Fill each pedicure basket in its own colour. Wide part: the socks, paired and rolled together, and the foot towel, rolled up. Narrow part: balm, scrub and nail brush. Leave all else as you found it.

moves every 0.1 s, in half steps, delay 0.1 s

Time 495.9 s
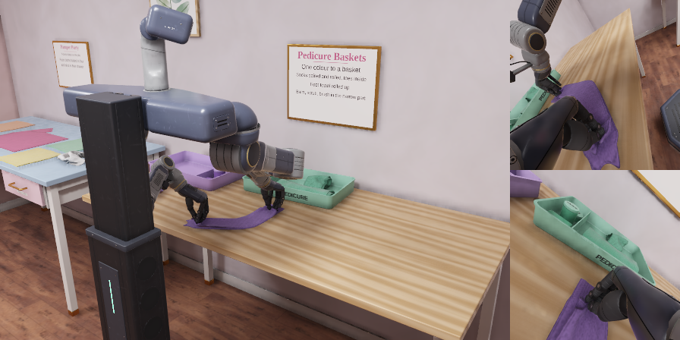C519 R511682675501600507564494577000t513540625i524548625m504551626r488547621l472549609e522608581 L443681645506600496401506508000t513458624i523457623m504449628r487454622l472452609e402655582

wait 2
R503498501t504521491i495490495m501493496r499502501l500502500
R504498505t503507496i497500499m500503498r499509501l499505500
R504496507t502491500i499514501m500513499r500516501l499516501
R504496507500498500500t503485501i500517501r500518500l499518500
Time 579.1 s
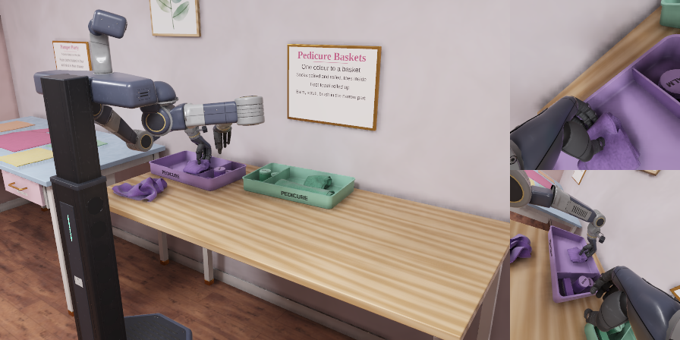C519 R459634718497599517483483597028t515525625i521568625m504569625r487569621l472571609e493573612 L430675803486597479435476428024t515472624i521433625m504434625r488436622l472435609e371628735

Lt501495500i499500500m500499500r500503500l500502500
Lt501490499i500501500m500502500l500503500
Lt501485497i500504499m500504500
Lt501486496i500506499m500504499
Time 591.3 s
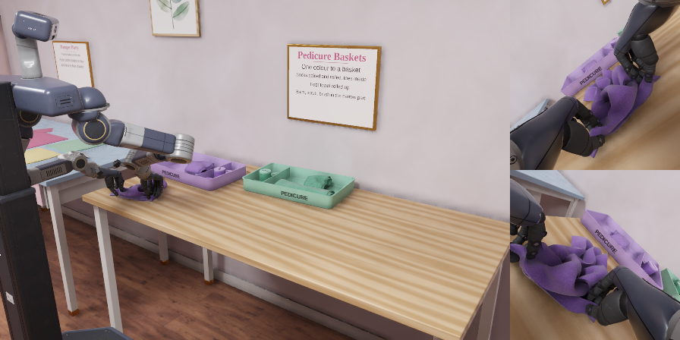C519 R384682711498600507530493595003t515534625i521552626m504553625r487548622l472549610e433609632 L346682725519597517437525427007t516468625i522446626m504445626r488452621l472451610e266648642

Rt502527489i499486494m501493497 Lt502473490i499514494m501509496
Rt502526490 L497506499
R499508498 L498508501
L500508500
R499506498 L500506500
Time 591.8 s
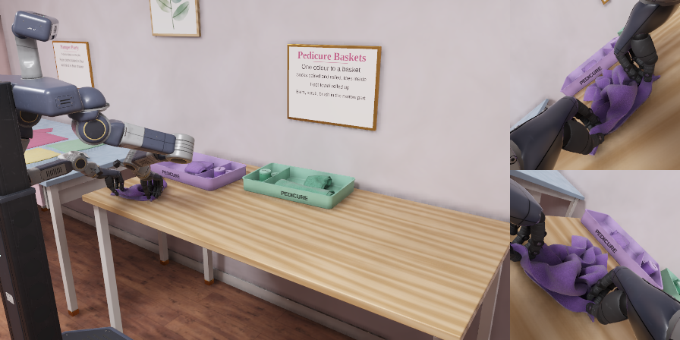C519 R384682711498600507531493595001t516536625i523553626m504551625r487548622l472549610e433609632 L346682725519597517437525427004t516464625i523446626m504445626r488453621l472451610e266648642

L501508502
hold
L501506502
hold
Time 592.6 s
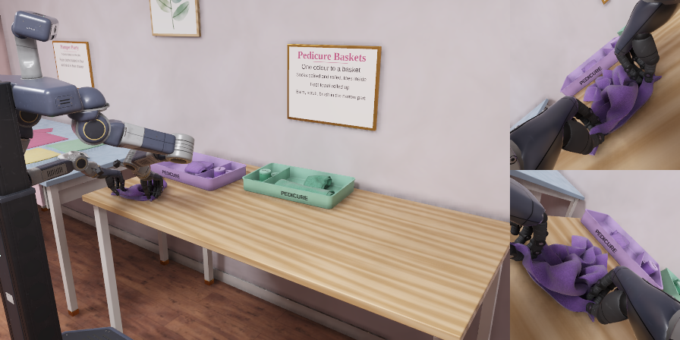C519 R383682711498600507530494595001t516536625i523553626m504552625r487548622l472549610e433609632 L347682725519597517437525427004t516464625i523446626m504445626r488453621l472451610e267649643

hold
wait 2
R499500498 L498500501496500501500
R499492498500502500500 L501492504497502503500
R499480498502504499500 L504482507495502504500
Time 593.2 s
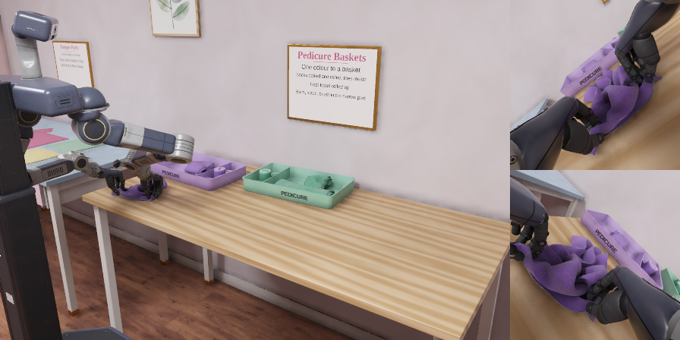C519 R383682711498600507530494595001t516536625i523553626m504552625r487548622l472549610e433609632 L347682726518597516437524427004t516464625i523446626m504445626r488453621l472451610e267649643

R499470498504504499500 L504474507493502504500
R501466496503504497500 L504468507495502504500
R501466496501504497500e505484503 L504468507495502506500
R501466497504506499500e505484503 L503468510
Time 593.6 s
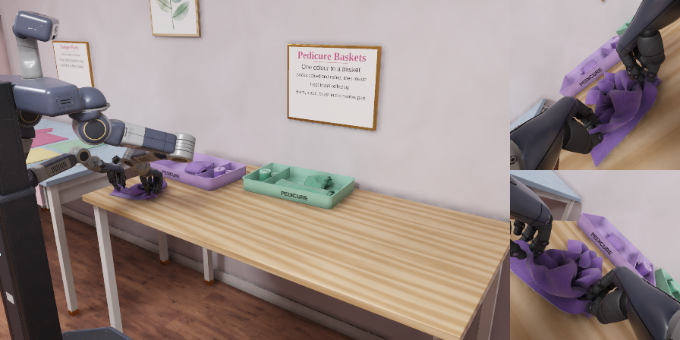C519 R384677711500600509533492594001t516537625i523553626m504552625r487548622l472549610e434608632 L348677727516598512435519427002t515463625i523446626m504445626r488453621l472451610e271651647

R501468497504506499500 L503468510497502503500
R503468495504506499500 L503468510497504503500
R503468497504506499500 L501470510
R503472497504504499500 L501474508498502501500
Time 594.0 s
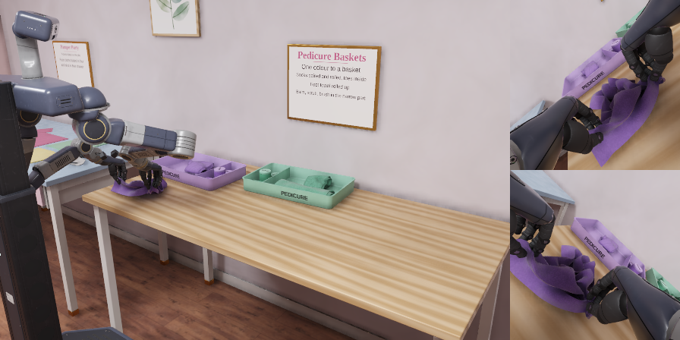C519 R384670710501599511537489592001t515537625i523553626m504552625r487547622l472549610e435605632 L349671729513599509433515428002t515463625i523446626m504445626r488453621l472451610e276653653

R503476497501504497500 L500476506498502501500
R501482497501504497500 L499482504498502501500
R499488498502502499500 L501488502
R499494498 L500494500
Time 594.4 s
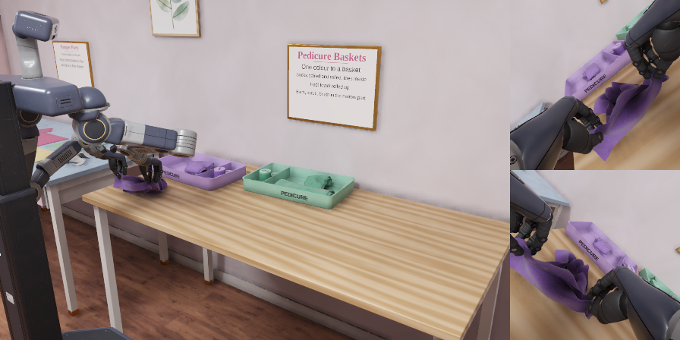C519 R385664710503599513540487591001t515537625i523553626m504552625r487548622l472549610e435604632 L349666731512599507432514428002t515463625i523446626m504445626r488453621l472451610e280654657

R499496498
hold
hold
hold
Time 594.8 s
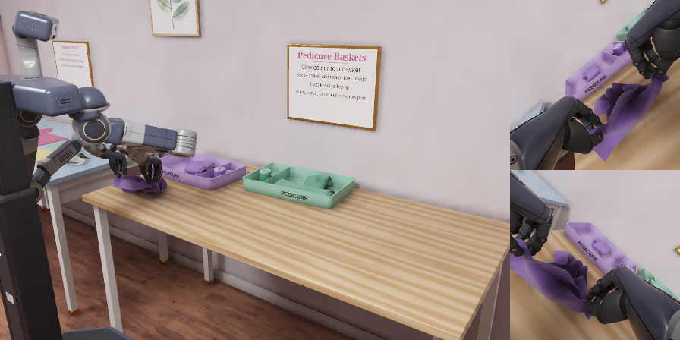C519 R385663710502599514540486591001t515537625i523553626m504552625r487548622l472549610e435604631 L349665731512599507432514428002t515463625i523446626m504445626r488453621l472451610e280655658

R499500498
hold
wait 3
R503486501502502499500e502486506 L501486504
R506470505 L506472511502502499500
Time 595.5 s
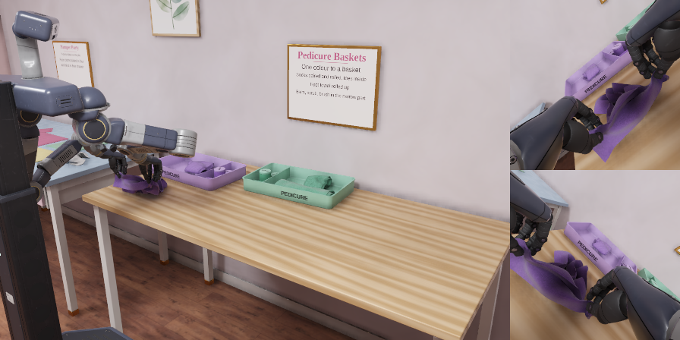C519 R385663710502599514540486591001t515537625i523553626m504552625r487547622l472549610e435604631 L349665731512599507431513428002t515463625i523446626m504445626r488453621l472451610e280655657

R509452508503504497500 L510458518
R513440508503506497500 L513448521503500497500
R514434512504506499500e508468504 L514440523503500497500
R514434512504504499500e506466505 L514440523503502497500
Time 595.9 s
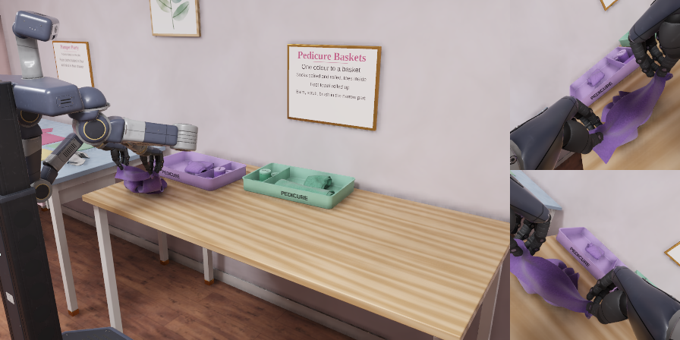C519 R388652712504599516543484589001t515537625i523553626m504552625r487547622l472549610e436599632 L352655736514599509431516429002t515462624i523446626m504445626r488453621l472451610e286655664

R514434510503504497500e506466505 L514442523503502497500
R514436510503506497500e506466505 L514442523503502497500
R514436512505506496500e504468505 L514442523505500496500
R514434512505504496500e503468503 L513442521505500496500
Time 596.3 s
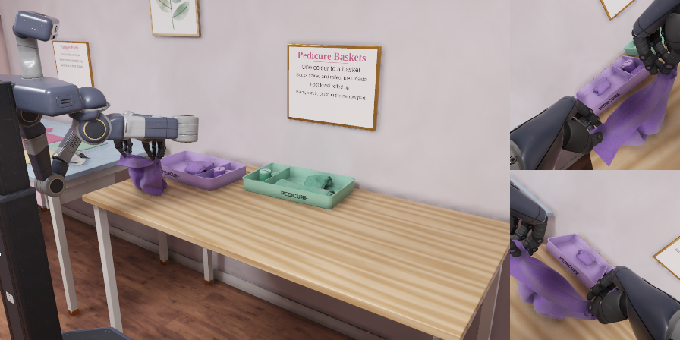C519 R391638715506598519546480586001t515537625i523553626m504552625r487547622l472549610e438591633 L355642741516598511431519431002t515462624i523446626m504445626r488453621l472451610e295654676

R512434513505502496500e504468501 L513442521505502496500
R515436514505502496500e503468501 L513440521505502496500
R516438516505502496500e503468501 L513440521505500496500
R516436516506502498500e501470502 L512440519505500496500
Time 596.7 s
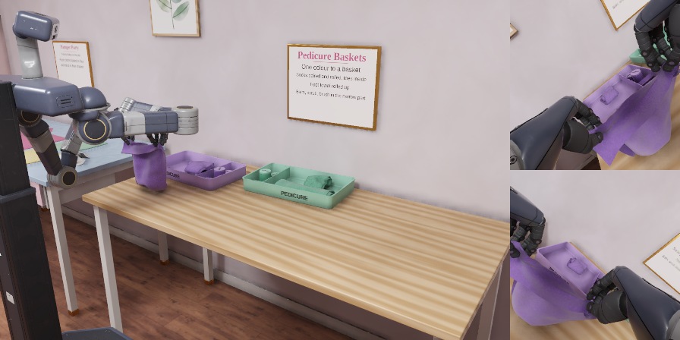C519 R395624719509597522547476585001t515537625i523553626m504552626r487547622l472549610e438584634 L359630746519597514431524432002t515462624i523446626m504445626r488453621l472451610e304651686

R516436516505500496500 L512440519505502496500
R516436516505500496500 L512440519505502494500
R515436514505502496500 L512442519505500494500
R515434514507502496500e498470501 L510440520505500494500
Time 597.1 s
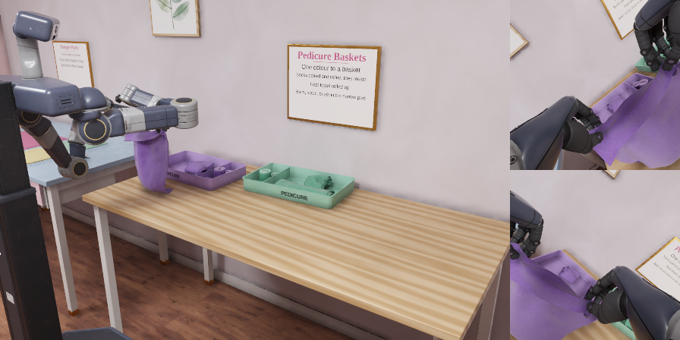C519 R398611723511596526547472583001t515537625i523553626m504552626r487547622l472549610e438578634 L362617751523596517431528433002t515462624i523446626m504445626r488453621l472451610e312644696

R512434513507500496500e497464499 L510438518505500496500
R512434511505500496500 L509438516505500496500
R512434511505500496500 L509438514505500494500
R512434511505502496500 L508440512505500494500
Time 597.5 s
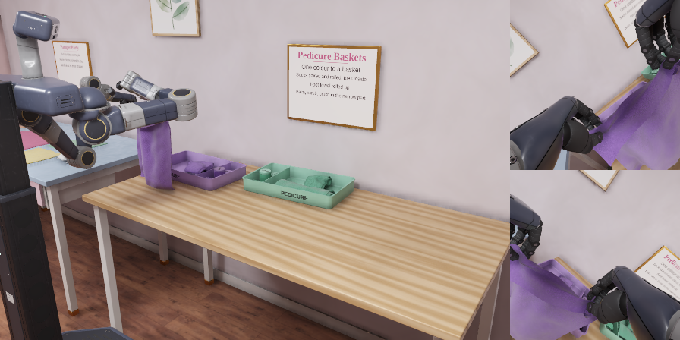C519 R400596727513594530547467582000t515537625i523553626m504553626r487547622l472549610e437571635 L365604755526594520432533435002t515462624i523446626m504445626r488453621l472451610e318636705

R511440507505502496500e496472499 L506446513
R508450506505500496500 L506454511503500497500
R508462504 L502464508503500497500
R505472503502500499500 L501476504
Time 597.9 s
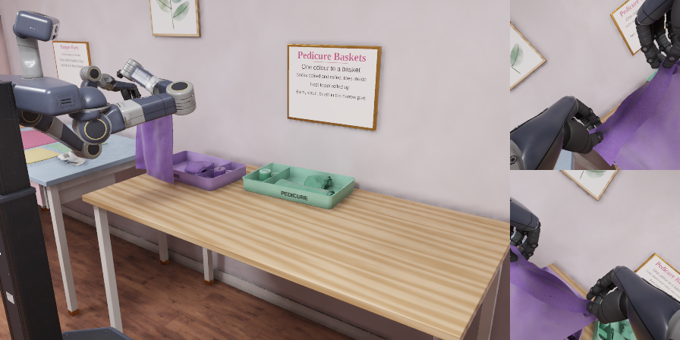C519 R402585729515593533546463581000t515538625i523553626m504553626r487547622l472549610e436566635 L367593757528593523433536435002t515462624i523446626m504445626r488453621l472451610e323628711

L499488503502500499500
L498496501
R501498497
hold
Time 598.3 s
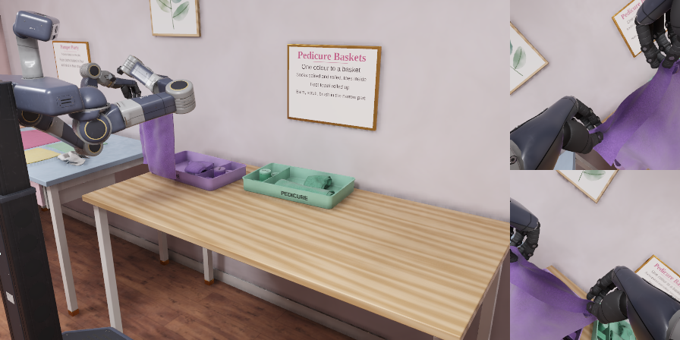C519 R403582729515593534546463581000t515538625i523554626m504553626r487547622l472549610e436564635 L367590758529593523433537436002t515462624i523446626m504445626r488453621l472451610e324625713

hold
hold
hold
hold
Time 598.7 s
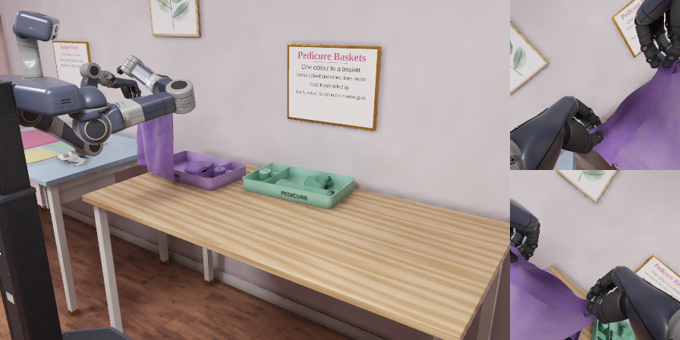C519 R403582729515593534546463581000t515538625i523554626m504553626r487547622l472549610e436564635 L367590758529593523433537436002t515462624i523446626m504445626r488453621l472451610e324625713

hold
hold
hold
hold
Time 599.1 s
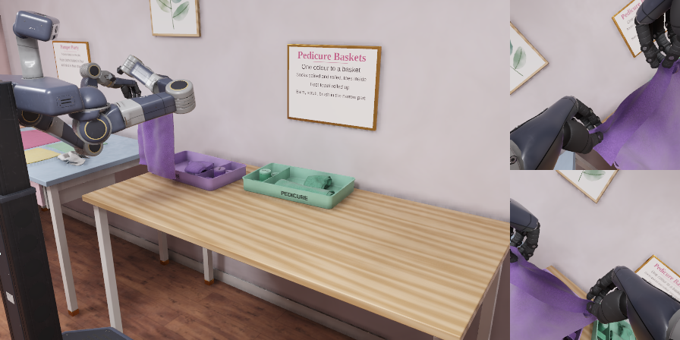C519 R403582729515593534546463581000t515538625i523554626m504553626r487547622l472549610e436564635 L367590758529593523433537436002t515462624i523446626m504445626r488453621l472451610e324625713

hold
hold
hold
hold
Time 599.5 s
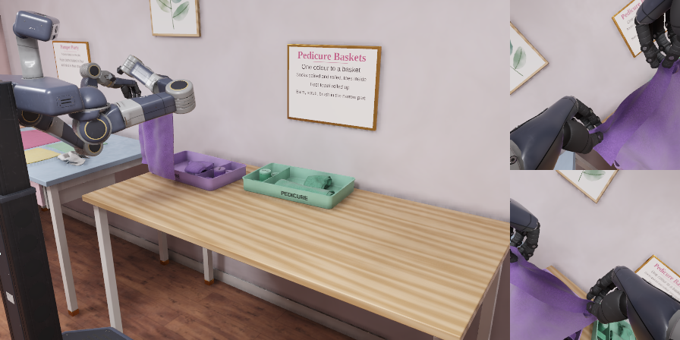C519 R403582729515593534546463581000t515538625i523554626m504553626r487547622l472549610e436564635 L367590758529593523433537436002t515462624i523446626m504445626r488453621l472451610e324625713

hold
hold
hold
hold
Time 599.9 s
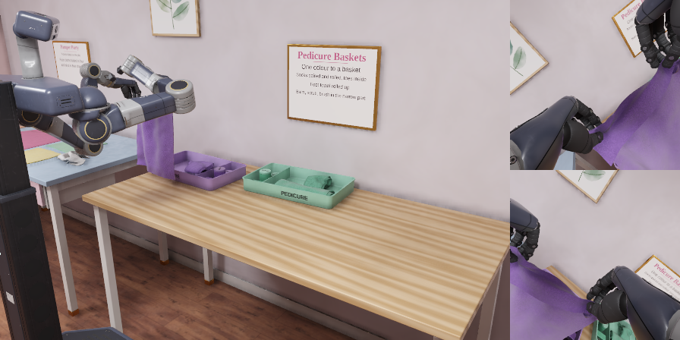C519 R403582729515593534546463581000t515538625i523554626m504553626r487547622l472549610e436564635 L367590758529593523433537436002t515462624i523446626m504445626r488453621l472451610e324625713

hold
hold
hold
hold
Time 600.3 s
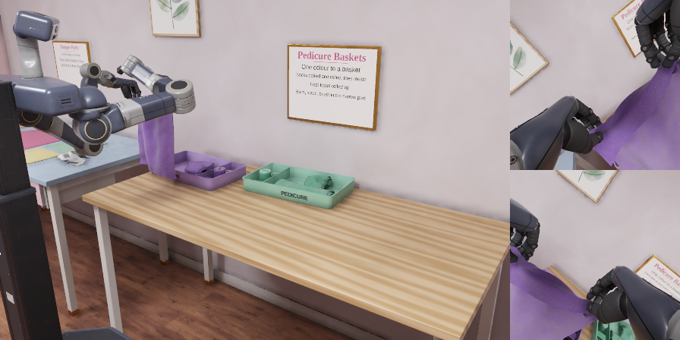C519 R403582729515593534546463581000t515538625i523554626m504553626r487547622l472549610e436564635 L367590758529593523433537436002t515462624i523446626m504445626r488453621l472451610e324625713

hold
hold
hold
hold
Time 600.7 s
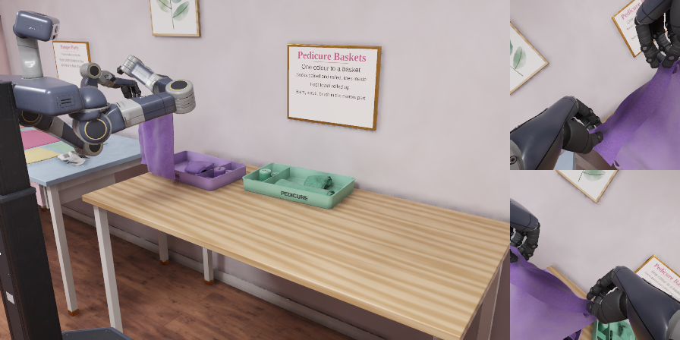C519 R403582729515593534546463581000t515538625i523554626m504553626r487547622l472549610e436564635 L367590758529593523433537436002t515462624i523446626m504445626r488453621l472451610e324625713

hold
hold
hold
hold
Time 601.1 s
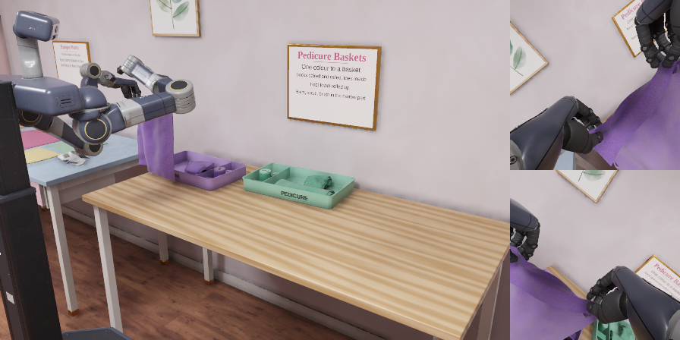C519 R403582729515593534546463581000t515538625i523554626m504553626r487547622l472549610e436564635 L367590758529593523433537436002t515462624i523446626m504445626r488453621l472451610e324625713

hold
hold
hold
hold
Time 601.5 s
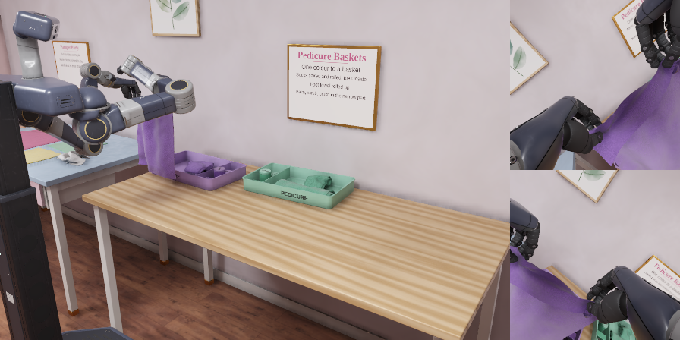C519 R403582729515593534546463581000t515538625i523554626m504553626r487547622l472549610e436564635 L367590758529593523433537436002t515462624i523446626m504445626r488453621l472451610e324625713

hold
hold
hold
hold
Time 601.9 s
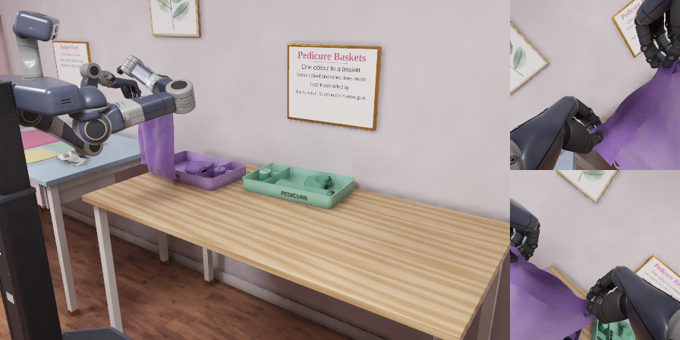C519 R403582729515593534546463581000t515538625i523554626m504553626r487547622l472549610e436564635 L367590758529593523433537436002t515462624i523446626m504445626r488453621l472451610e324625713

hold
hold
hold
hold
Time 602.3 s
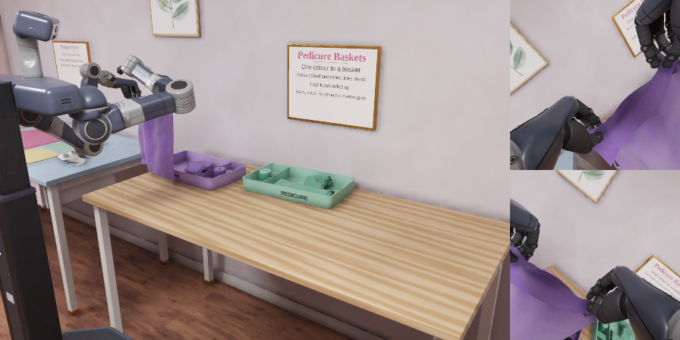C519 R403582729515593534546463581000t515538625i523554626m504553626r487547622l472549610e436564635 L367590758529593523433537436002t515462624i523446626m504445626r488453621l472451610e324625713

hold
hold
hold
hold
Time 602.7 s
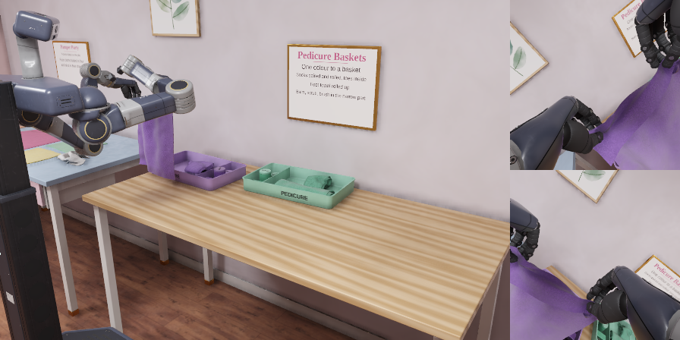C519 R403582729515593534546463581000t515538625i523554626m504553626r487547622l472549610e436564635 L367590758529593523433537436002t515462624i523446626m504445626r488453621l472451610e324625713

hold
hold
hold
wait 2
B500496500
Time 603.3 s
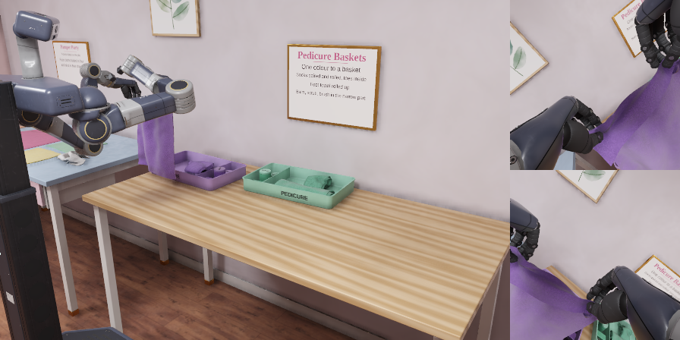C519 R403582729515593534546463581000t515538625i523554626m504553626r487547622l472549610e436564635 L367590758529593523433537436002t515462624i523446626m504445626r488453621l472451610e324625713

B500487500
B500476500
B500465500
B501456499
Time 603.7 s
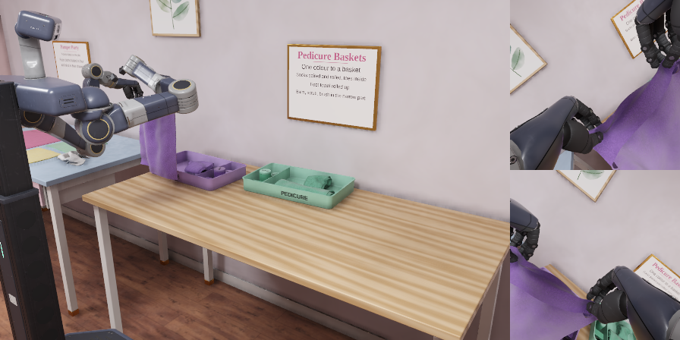C519 R407582726516593534546463581000t515538625i523554626m504553626r487547622l472549610e440564632 L372590754529593523433537436002t515462624i523446626m504445626r488453621l472451610e328625710

B501448499
B501442499
B500438500
B501437500
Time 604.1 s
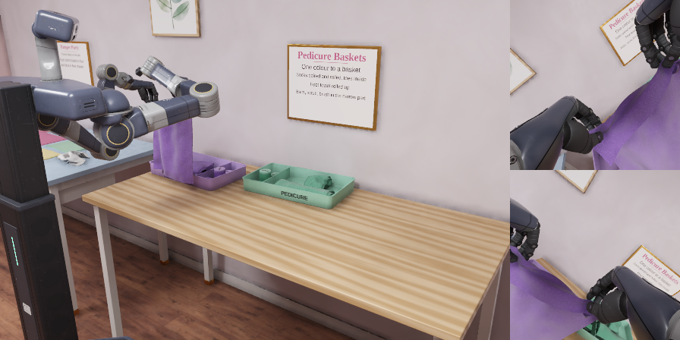C519 R425582713515593534546463580000t515538625i523554626m504553626r487547622l472549610e458564618 L389590742529593523433537436002t515462624i523446626m504445626r488453621l472451610e346625697

B501436499
B501438499
B500441499
B500447500
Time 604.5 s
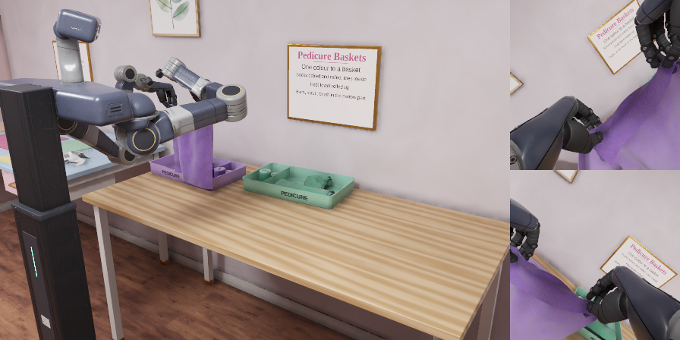C519 R450582694515593534547463580000t515538625i523554626m504553626r487547622l472549610e480564602 L415590723529593523433537436002t515462624i523446626m504445626r488453621l472451610e368625680

B500454500
B501463500
B501473499
B500483500
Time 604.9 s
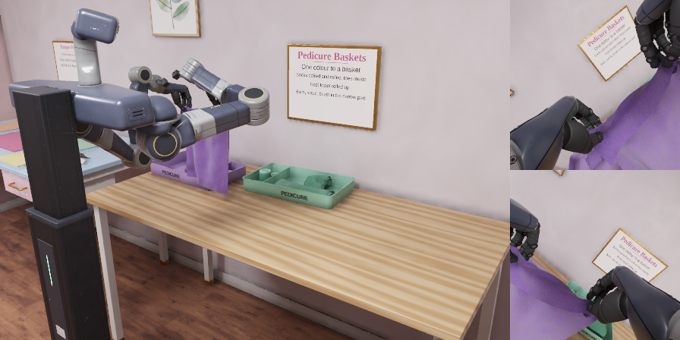C519 R464582683515593534547463580000t515538625i523554626m504553626r487547622l472549610e496564589 L429590712529593523432537436002t515462624i523446626m504445626r488453621l472451610e384625668

hold
hold
hold
hold
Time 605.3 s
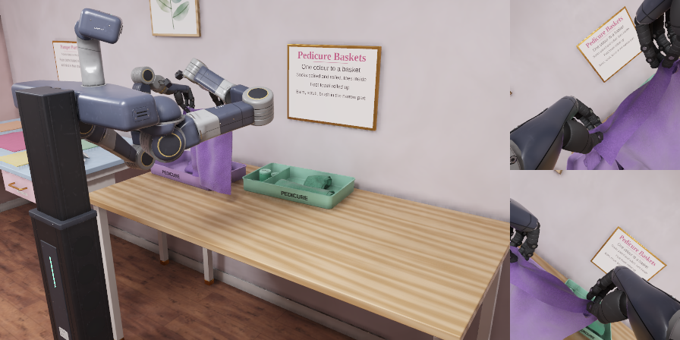C519 R467582681515593534547463580000t515538625i523554626m504553626r487547622l472549610e499564587 L431590710529593523433537436002t515462624i523446626m504445626r488453621l472451610e388625665

hold
R503498495 L503498495
hold
hold
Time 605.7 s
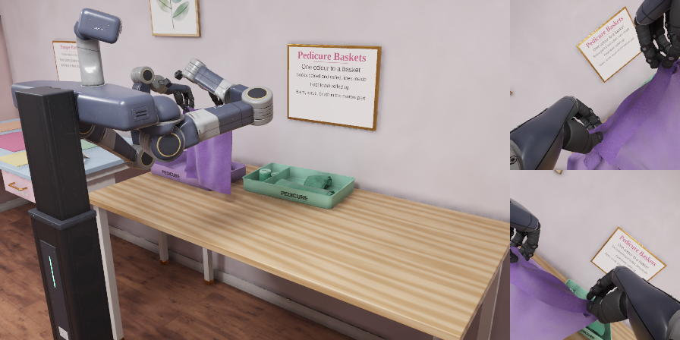C519 R467582681515593534547463580000t515538625i523553626m504553626r487547622l472549610e499564587 L432590710529593523433537436002t515462624i523446626m504445626r488453621l472451610e388625665

hold
hold
hold
hold
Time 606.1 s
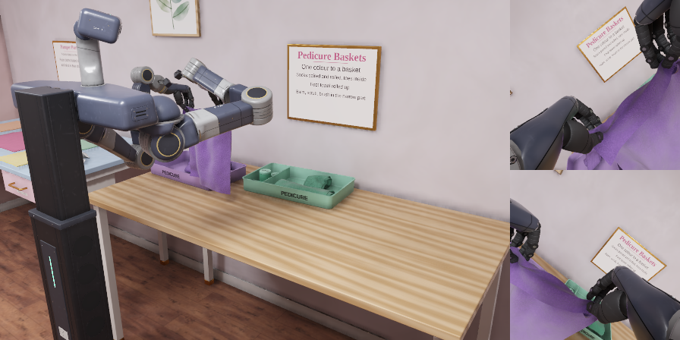C519 R466582681516593534547463580000t515538625i523553626m504553626r487547622l472549610e499564587 L431590710529593523433537436002t515462624i523446626m504445626r488453621l472451610e388625665

hold
hold
hold
hold
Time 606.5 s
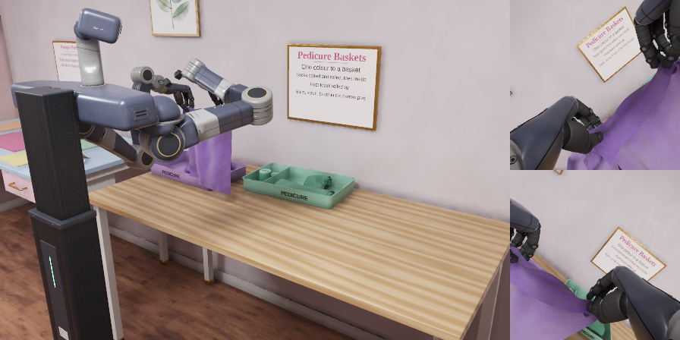C519 R466582681516593534547463580000t515538625i523553626m504553626r487547622l472549610e499564587 L431590710529593523433537436002t515462624i523446626m504445626r488453621l472451610e388625665

hold
hold
R512504498 L508504499
R527506500 L521506500
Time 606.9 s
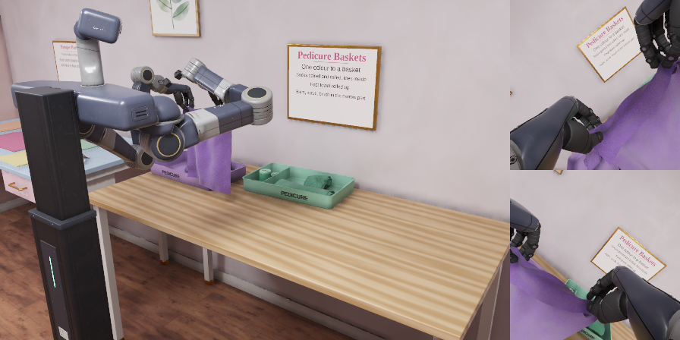C519 R467582681516593534547463580000t515538625i523553626m504553626r487547622l472549610e499564587 L432590710529593523433537436002t515462624i523446626m504445626r488453621l472451610e388625665

R542510501 L536510501
R555512501 L547512502
R559512500 L551512503
R559512500502500499500e516520470 L551512503
